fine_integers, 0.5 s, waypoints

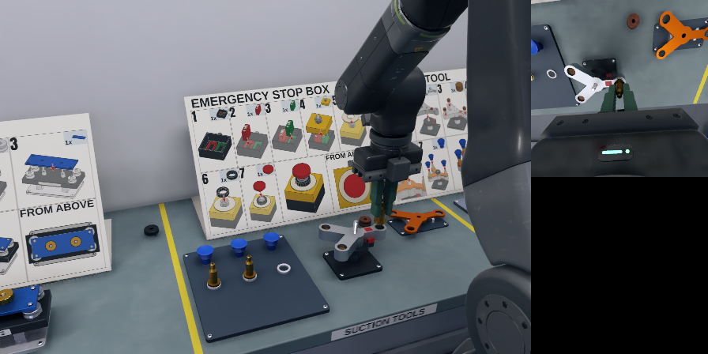R 402 -232 113, 0 0 -100, -40 -92 0, 13. Base. Camera 8 401 548, 67 -59 -46, -67 -75 -1
40213,-23208,11277,-30747,6413,49,1251,0,0,0

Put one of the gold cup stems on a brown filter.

40196,-23197,9953,-30728,6425,31,33,-4,-3,0
